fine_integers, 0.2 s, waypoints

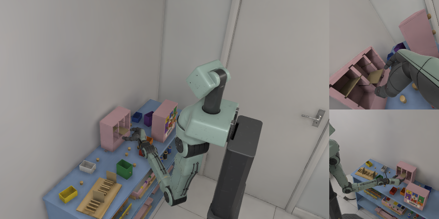R 593 -416 117, 94 -8 -32, -7 -100 4, 47, tips 19 11 149, 19 101 150, 8 52 89, -14 49 79. Base. Camera -113 918 1375, 27 -77 -57, -92 -38 8
59278,-41599,11705,24968,-514,17840,4668,1915,1095,14877,1922,10098,14990,790,5248,8930,-1354,4874,7930,0,0,0

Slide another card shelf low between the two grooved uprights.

58683,-39557,11594,24971,-709,17794,4629,1999,1024,14876,1926,10076,14991,790,5291,8960,-1352,4889,7883,2,0,0
